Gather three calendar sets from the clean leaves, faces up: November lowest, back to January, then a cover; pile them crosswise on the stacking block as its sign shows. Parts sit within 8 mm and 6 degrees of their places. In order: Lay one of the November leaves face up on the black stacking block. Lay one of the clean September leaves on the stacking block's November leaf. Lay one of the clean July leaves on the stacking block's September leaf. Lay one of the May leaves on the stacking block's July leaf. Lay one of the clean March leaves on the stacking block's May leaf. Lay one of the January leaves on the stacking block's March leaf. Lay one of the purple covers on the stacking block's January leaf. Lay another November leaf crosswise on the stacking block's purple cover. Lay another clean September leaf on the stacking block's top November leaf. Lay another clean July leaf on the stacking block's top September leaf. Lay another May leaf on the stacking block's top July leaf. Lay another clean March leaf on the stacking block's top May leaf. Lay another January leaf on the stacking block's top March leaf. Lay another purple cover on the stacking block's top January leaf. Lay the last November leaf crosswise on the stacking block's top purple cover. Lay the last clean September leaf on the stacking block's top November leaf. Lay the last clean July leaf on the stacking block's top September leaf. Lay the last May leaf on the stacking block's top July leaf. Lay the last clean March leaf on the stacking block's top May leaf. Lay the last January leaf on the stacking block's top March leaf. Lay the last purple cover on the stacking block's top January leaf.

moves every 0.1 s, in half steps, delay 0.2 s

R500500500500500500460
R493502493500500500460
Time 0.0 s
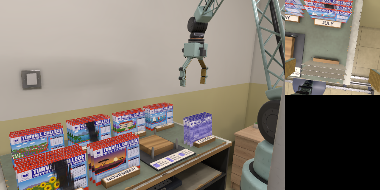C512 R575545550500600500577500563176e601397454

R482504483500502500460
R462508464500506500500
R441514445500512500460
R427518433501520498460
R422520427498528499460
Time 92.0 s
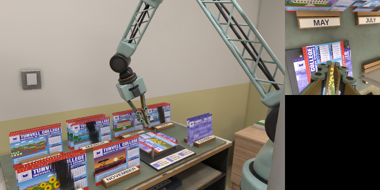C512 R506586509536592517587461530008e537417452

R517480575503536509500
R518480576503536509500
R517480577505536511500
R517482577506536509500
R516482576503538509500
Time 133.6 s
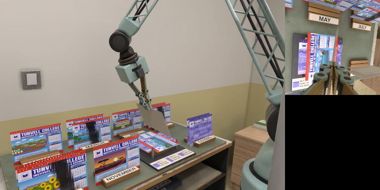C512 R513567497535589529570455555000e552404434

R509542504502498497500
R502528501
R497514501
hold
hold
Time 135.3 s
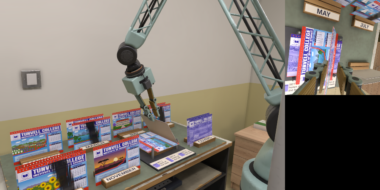C512 R513578495536588530568453556026e544408437

R470566477
R476564481
R481560485
R485550487
R488540489
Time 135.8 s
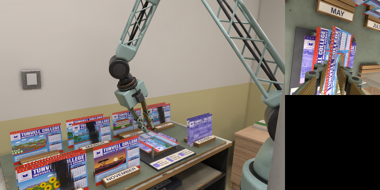C512 R506594490537588530568452556026e529418439

R490528493
R490522493
R488512492
R490504490
R491498492
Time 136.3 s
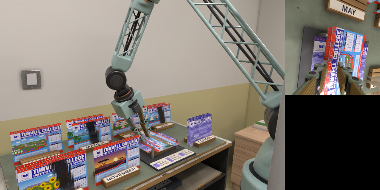C512 R504601488537588530568452556026e522422440

hold
hold
hold
R502486501
R506470502499502502483
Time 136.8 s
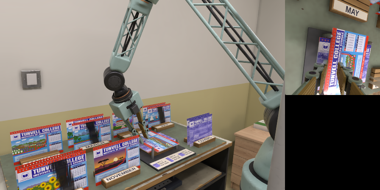C512 R502601487536588530568453556026e522422439

R525454513501510503500
R545450523501520506500
R553456529500528507500
R553466529500534510500
R548476528502534508500
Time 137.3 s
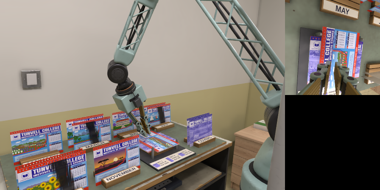C512 R510590491536590526577456547008e535414440

R548478526501532506500
R541482521501528506500
R537486521502524504500
R540486520502526504500
R545484523501530506500
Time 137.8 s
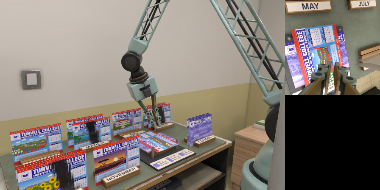C512 R521585497535592517589462525008e547409446

R551482528502532508500
R553482529502534508500
R553482529502536508500
R554484530502536508500
R554484530502536508500
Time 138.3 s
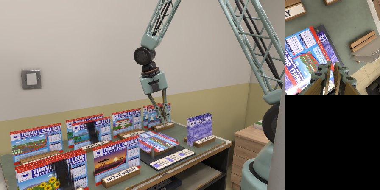C512 R533581504531595508595469498008e560405451

R554484530502536508500
R556486531502536508500
R557488530503536507500
R556488529503536507500
R554488530502534508500
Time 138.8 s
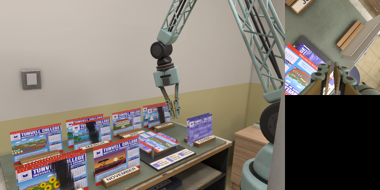C512 R548577512523597498592478466008e574402455

R556490531502534508500
R556494531503536507500
R556496531503536507500
R556496531503534507500
R558498532503530507500
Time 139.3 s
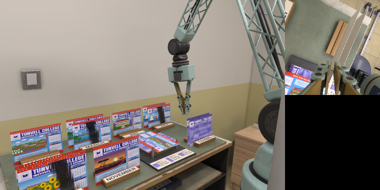C512 R562575520513599493577486438008e587401458

R554502530502522504500
R545504523502512501500
R529504515503504499500
R513502506
hold
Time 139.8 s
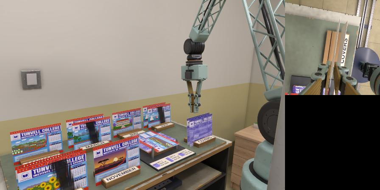C512 R575575528505600491563490423008e595401462

hold
hold
R507508505
R516518509
R521526512
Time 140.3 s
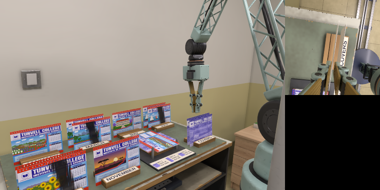C512 R577575529506600493564491423008e595401462

R521528512
R516526511
R512522508
R506514502
hold
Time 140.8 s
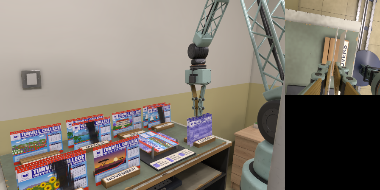C512 R581582532506600492563490423008e596404469

R500502500
hold
hold
R500498500500502500492
hold
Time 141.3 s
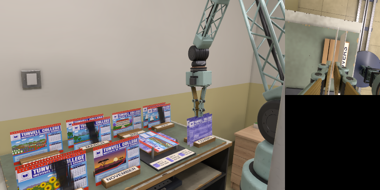C512 R582583532506600493564490423008e595404470

R500500500
hold
R500498500
R499484502
R496466502
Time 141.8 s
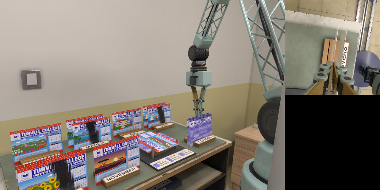C512 R582583532506600493563490423000e596404470

R492448502498498499500
R483442500498494499500
R466450496495484497500
R452464492493474495500
R444476490493466493500
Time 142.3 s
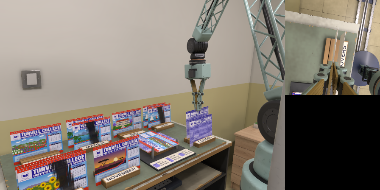C512 R578571532507599492567490426000e596400461

R443482488493462493500
R441486486493462493500
R440488485495462494500
R440488481495462494500
R441492479495462494500
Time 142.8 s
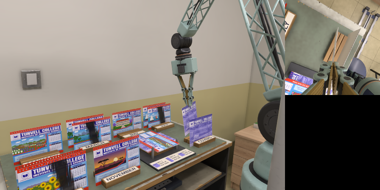C512 R561565528519598492588479456000e585401459

R441492479495464494500
R441492476496464492500
R442492472497462493500
R441494469497462493500
R442494468498464492500
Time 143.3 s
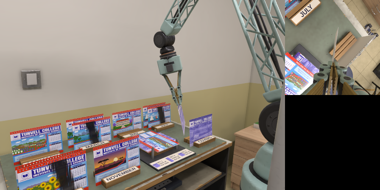C512 R546563521529596498595471489000e575402454

R442496468498464492500
R445496467498462492500
R446498465500462493500
R448500462500464493500
R450502460500464493500
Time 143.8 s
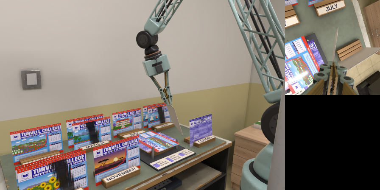C512 R532562513536593508591463519000e565403447

R452506460502462494500
R452510460503462492500
R457518461503464492500
R462528464502466494500
R473538472502474497500
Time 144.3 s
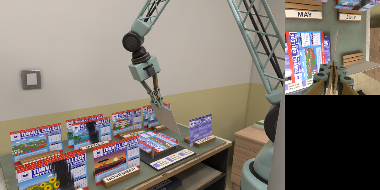C512 R520564502538589524576455547000e556403438

R484544481500484500500
R491540492499492502500
R497528498
R501514498
hold
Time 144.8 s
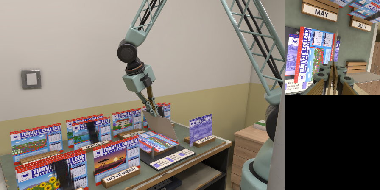C512 R516574498537588530568453556000e548406437

hold
hold
R500500500500500500520
hold
hold
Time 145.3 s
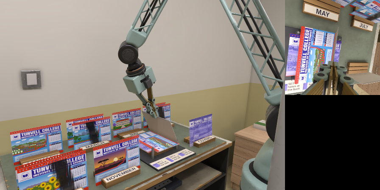C512 R516574498536588530568453556002e548406437

hold
R498502499
R492510494
R482520488
R473538479
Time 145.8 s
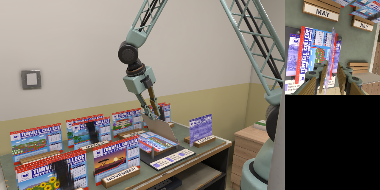C512 R515575497536588530568453556026e547407437

R468552476
R470562477
R473564479
R478562482
R481556485499500502500
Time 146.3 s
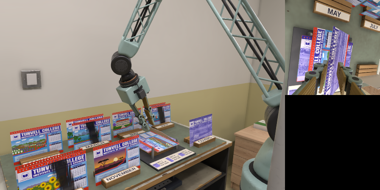C512 R508589491537588530568452556026e534414438

R486546488
R491534492
R492524494
R490516493
R488508492
